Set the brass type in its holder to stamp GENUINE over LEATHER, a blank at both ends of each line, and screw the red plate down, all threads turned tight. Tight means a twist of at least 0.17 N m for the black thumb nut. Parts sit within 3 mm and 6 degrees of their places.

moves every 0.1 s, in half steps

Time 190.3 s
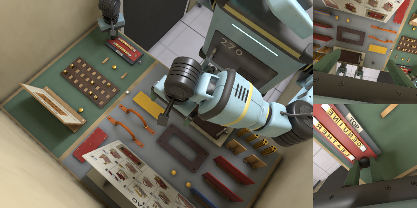C569 R473772442500600500404500470023e505667491 L526683314500600500423500564110e598648295

R501500498501606498500
R502500499499608498500
R502500499499608498500
R501500498499606496500e505506505
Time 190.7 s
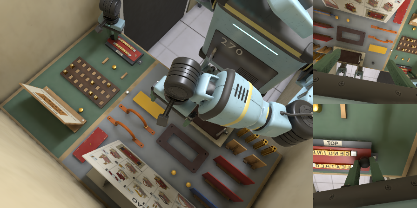C569 R473772442499600500413499549023e505667492 L526683314500600500423500564110e598648295

R501500498499606496500
R501500498499606498500
R501500498499608498500
R501500498497608497500
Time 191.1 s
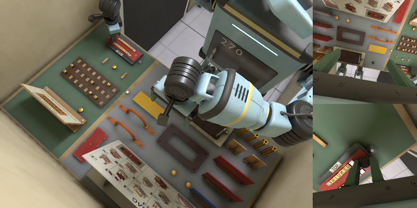C569 R474772442500600501476499597023e505668492 L526683314500600500423500564110e598648295

R501500498496606499500
R501500498498606499500e505504505
R501500498498606499500
R501500498498606499500
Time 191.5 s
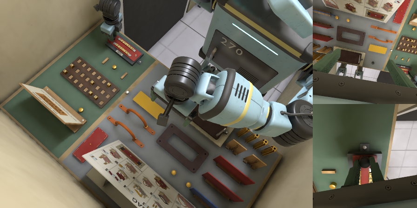C569 R474772441500600501554500584023e505669492 L526683314500600500423500564110e598647295

R501500498498606499500
R501500498499608498500
R501500498499598498500e503506503
R501500498498558499500
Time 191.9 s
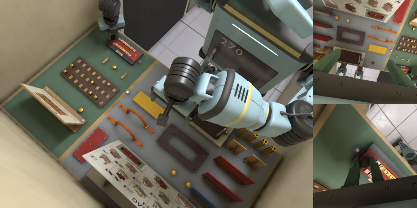C569 R473772441500600500597500526023e505669492 L526683314500600500423500564110e598648295

hold
hold
hold
R501500498500500500513
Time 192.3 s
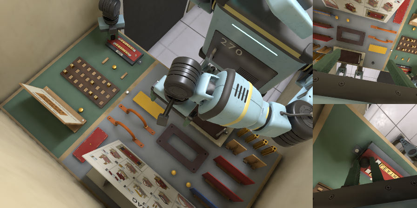C569 R473772441500600500597500523023e506669493 L526683314500600500423500564110e598648295

hold
hold
hold
R499496502
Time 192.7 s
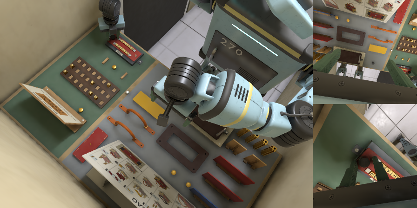C569 R473772441500600500597500523036e506670492 L526683314500600500423500564110e598648295

R502482501
R505470495500492500508
R512474485500466500500
R519484474500438500500
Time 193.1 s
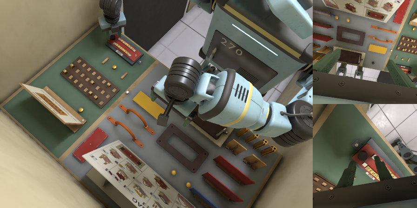C569 R475767439500600500592500540044e507668494 L526683314500600500423500564110e598648295

R526494463500416500500
R532498459502402501500
R534500457501398502500
R535500455499398502500
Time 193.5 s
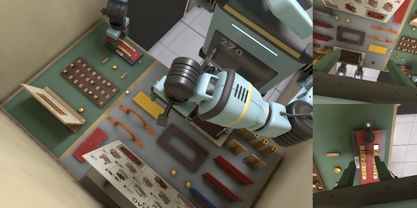C569 R482766429500600500541500591044e504669491 L526683314500600500423500564110e598648295

R536500456500398500500
R535500455500398500500
R535500455500398500500
R533500455499398502500
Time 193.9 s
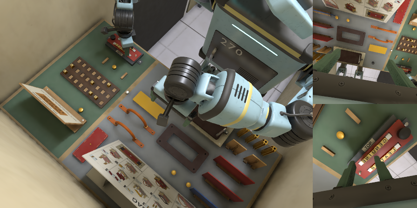C569 R490766419500600500464500593044e499672486 L526683314500600500423500564110e598648295

R535500455499398502500
R535500455502400501500
R534500457502400501500
R535500455500398500500
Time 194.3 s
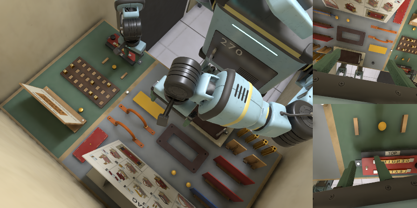C569 R498766409500600500409500542044e494677479 L526683314500600500423500564110e598648295

R533500455499398502500
R535500455499398502500e474520456
R535500455500398500500
R533498455500398500500
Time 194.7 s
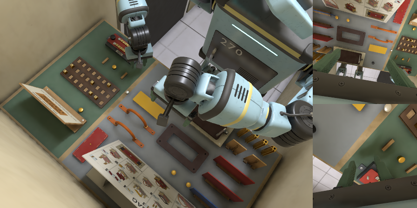C569 R505766399500600500406500465044e488681470 L526683314500600500423500564110e598648295

R536502458500398500500
R535500455499398502500
R535500455499398502500
R535500455500398500500e481514437
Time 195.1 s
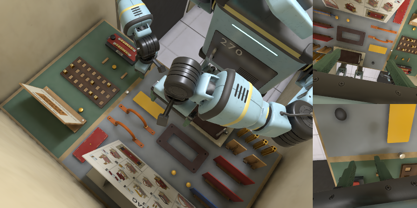C569 R513766389500600499458499409044e484687459 L526683314500600500423500564110e598648295

R535500455500398500500e482510433
R533500455499398502500e484510434
R535500455500396500500e487510430
R535498455500398500500e491506431
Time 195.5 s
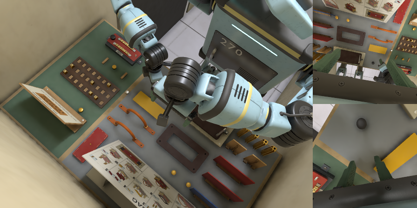C569 R520766379500600500535500406044e480689443 L526683314500600500423500564110e598648295

R535500455499400502500e494502430
R532500457499402502500
R528500464500416500500
R522500473500436500500
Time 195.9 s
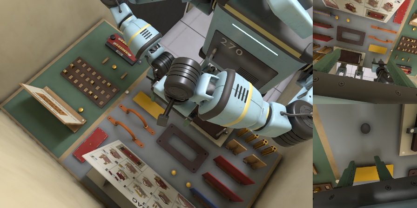C569 R527766371500600500586500450044e479689429 L526683314500600500423500564110e598648295

R510500484500466500500
hold
hold
R499500502500500500500
B495500500
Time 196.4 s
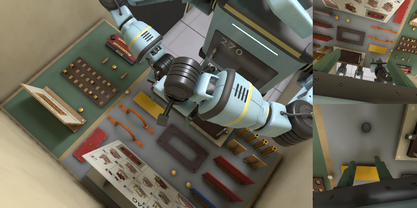C569 R528766369500600500591500458044e480689425 L526683314500600500423500564110e598648295

B482500500
R503498503 B467500500
B460501500
B463501500
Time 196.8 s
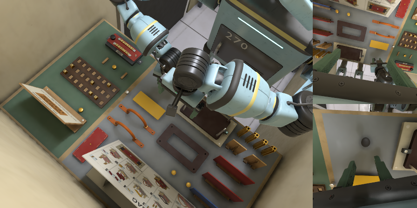C569 R536766379500600500591500458044e487689434 L534683323500600500423500564110e606648304

B477500500
hold
R490504491501500498500
hold
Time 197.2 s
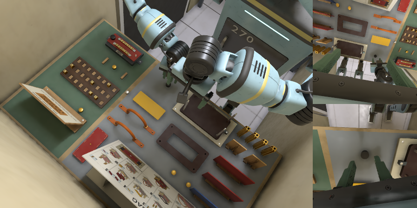C569 R539766383500600500591500458044e491689439 L538683328500600500423500564110e610648309

R502500501
R505498503
hold
hold
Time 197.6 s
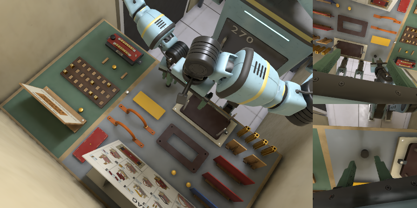C569 R539766383500600500591500458044e491689439 L538683328500600500423500564110e610648309

hold
hold
hold
R500510500
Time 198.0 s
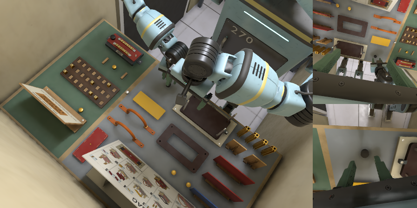C569 R539766383500600500591500458044e491689439 L538683328500600500423500564110e610648309

R500524500
R500534500
R500540500
R501536502
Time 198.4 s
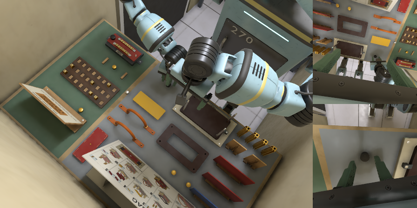C569 R539773383500600500591500458044e492693438 L538683328500600500423500564110e610648309

R500530500
R500524500
R500520500
hold
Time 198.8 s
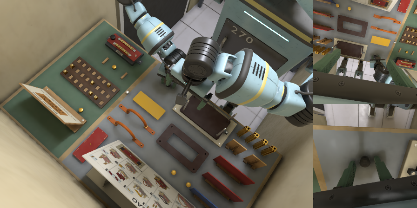C569 R539779383500600500591500458044e493696438 L538683328500600500423500564110e610648309

R500502500
R500500500500500500460
R500500500500500500460
R500500500500500500464
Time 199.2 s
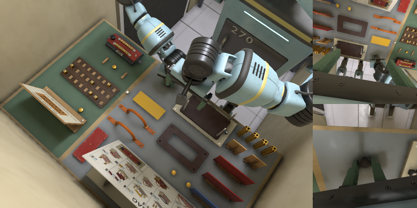C569 R540779383500600500591500458024e493696438 L538683328500600500423500564110e610648309

hold
R500496500
R500482500
R499464502
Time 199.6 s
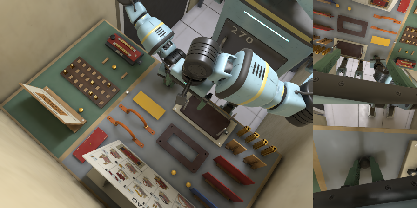C569 R539778383500600500591500458023e493695438 L538683328500600500423500564110e610648309

R494448507
R483442516
R459458537500504500500
R437482558500506500500
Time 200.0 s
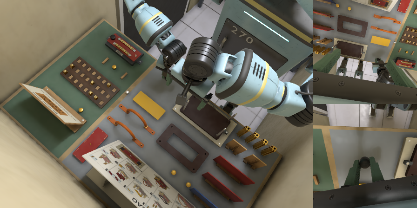C569 R535767387500600500590500457023e491688446 L538683328500600500423500564110e610648309

R424496569500506500500
R419500572500506500500
R418500574502506501500
R418500574502506501500
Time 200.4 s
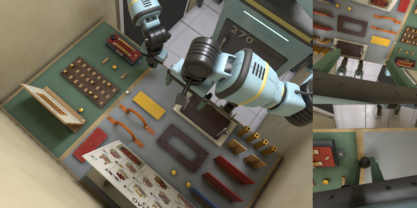C569 R518766403500600500588500453023e494682471 L538683328500600500423500564110e610648309

R421500570500506500500
R429502564500506500500
R451508545
R473512524
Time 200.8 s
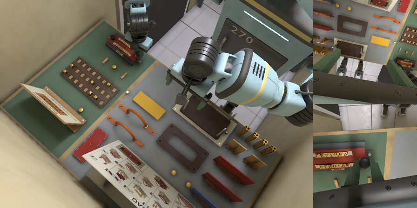C569 R503767417501600500586500450023e501678486 L538683328500600500423500564110e610648309

R490508508
hold
R500500500
hold
hold
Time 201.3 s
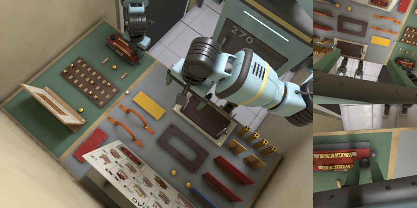C569 R502768418500600500586500450023e501678487 L538683328500600500423500564110e610648309

R499504498
R497510495
R497512497
R498512499
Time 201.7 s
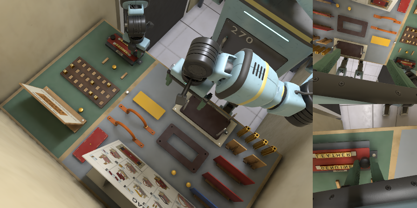C569 R501770417500600500586500450023e501679485 L538683328500600500423500564110e610648309

R500512500
R500510500
hold
R500502500500508500500
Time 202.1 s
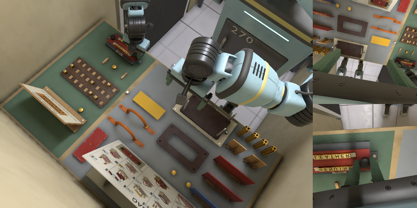C569 R501771417500600500586500449023e500679485 L538683328500600500423500564110e610648309

R500502500500546500500
R498502499498586499500
R498502499498604499500
R498502499501608498500
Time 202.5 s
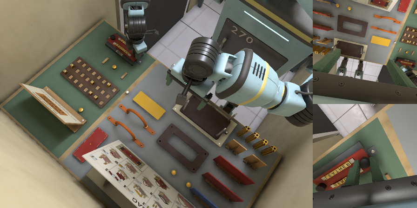C569 R501771417500600500539500408023e501680485 L538683328500600500423500564110e610648309

R498502499501608498500e498496499
R498502501498608499500
R498502501500608500500
R498502501500608500500
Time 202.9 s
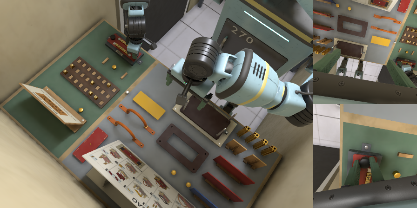C569 R501771417500600500460500408023e501679485 L538683328500600500423500564110e610648309

R499502502498608499500
R499502502501608498500
R499502502501608498500
R499502502500608500500
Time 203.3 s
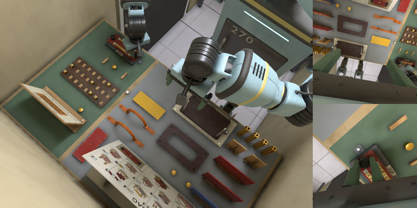C569 R501771417500600500406500466023e501680485 L538683328500600500423500564110e610648309

R499502502501608498500
R499502502501608498500e499498498
R499502502501608498500
R499502502501606498500
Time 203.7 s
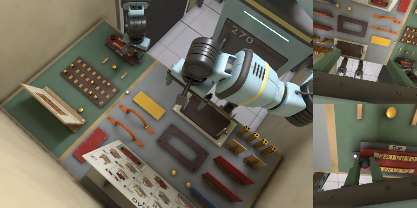C569 R501771417499600500411499545023e501680485 L538683328500600500423500564110e610648309

R499502502499606498500
R500502500499608498500
R500502500499608498500
R500502500499606498500
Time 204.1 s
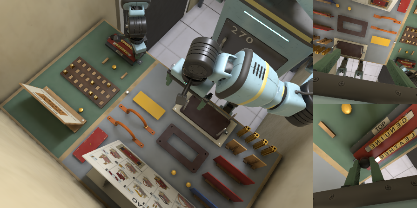C569 R501771417499600500472499596023e501680485 L538683328500600500423500564110e610648309

R500502500499608498500
R500502500499608498500e499496498
R500502500499608498500
R500502500499600498500
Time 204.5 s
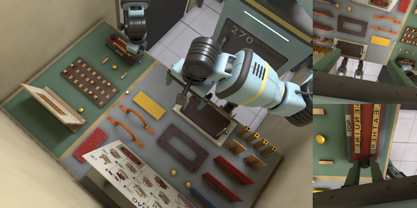C569 R501772417500600501550499587023e501680485 L538683328500600500423500564110e610648309

R500502500498562499500
hold
hold
hold
R500502500500500500510
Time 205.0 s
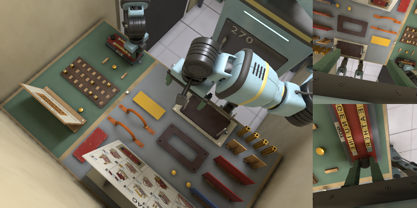C569 R501772417500600500565500576023e501680485 L538683328500600500423500564110e610648309

hold
hold
L500500500
R500500500499474502500
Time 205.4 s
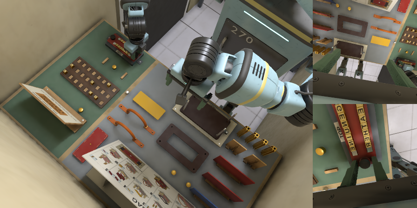C569 R501772417500600500565500576033e501680485 L538683328500600500423500564110e610648309

R500500500499432502500
R500500500500404500500
R499500502500394500500
R499500502500392500500
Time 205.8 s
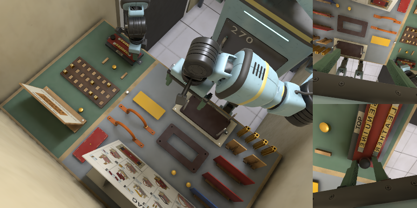C569 R501772417500600500506500600033e501680485 L538683328500600500423500564110e610648309

R500500500499394502500
R500500500499394502500
R500500500500394500500e498494499
R500500500500392500500
